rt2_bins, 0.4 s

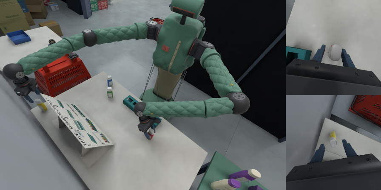R 1053 -519 141, 0 0 -100, -89 -45 0, 58. L 797 218 63, 7 53 -85, 99 -14 0, 51. Base. Camera 1187 278 891, -59 -26 -76, -53 84 12

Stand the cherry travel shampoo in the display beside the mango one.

0 128 128 128 128 128 128 122 127 127 131 52 138 125 136 128 128 128
